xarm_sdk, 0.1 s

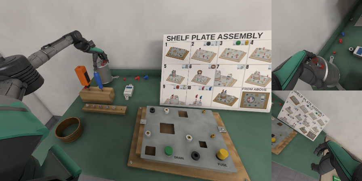R 431 -332 332, 0 0 -100, 94 34 0, 31, tips 15 24 124, 24 70 126, 6 70 125, -10 40 66, -22 39 59. L 559 642 159, 0 1 -100, -100 -4 0, 93, tips 16 7 125, 21 -101 126, 3 -101 125, -13 -98 122, -28 -97 106. Base. Head 34 33. Camera 135 51 491, 61 47 -64, 56 -83 -8
right.set_servo_cartesian([430.7, -332.3, 331.9, -179.9, 0.2, 109.8])
right.set_gripper_position(275)
right.move_thumb(15.3, 23.7, 124.4)
right.move_index(24.0, 69.7, 125.8)
right.move_middle(6.1, 69.8, 125.0)
right.move_ring(-10.0, 40.1, 66.1)
right.move_little(-21.6, 39.4, 59.4)
left.set_servo_cartesian([559.1, 642.1, 158.6, 180.0, 0.5, -87.9])
left.set_gripper_position(826)
left.move_thumb(15.8, 7.2, 124.5)
left.move_index(20.7, -100.9, 125.6)
left.move_middle(3.3, -101.4, 125.3)
left.move_ring(-13.0, -97.7, 121.7)
left.move_little(-27.8, -96.6, 106.2)
base.move(0.0, 0.0, 0.0)
head.move(34.4, 33.2)

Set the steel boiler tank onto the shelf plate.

right.set_servo_cartesian([430.6, -332.8, 331.7, -179.9, 0.1, 109.8])
right.move_thumb(15.0, 23.4, 124.5)
right.move_index(24.0, 70.3, 125.8)
right.move_middle(6.1, 69.9, 124.9)
right.move_ring(-10.0, 40.1, 66.0)
right.move_little(-21.5, 39.1, 59.4)
left.set_servo_cartesian([562.2, 616.6, 178.2, 179.9, 0.5, -97.1])
left.set_gripper_position(694)
left.move_thumb(15.7, -45.7, 122.6)
left.move_index(20.1, -71.5, 128.3)
left.move_middle(3.8, -83.3, 124.5)
left.move_ring(-12.3, -89.2, 122.4)
base.move(0.0, -0.2, 0.0)
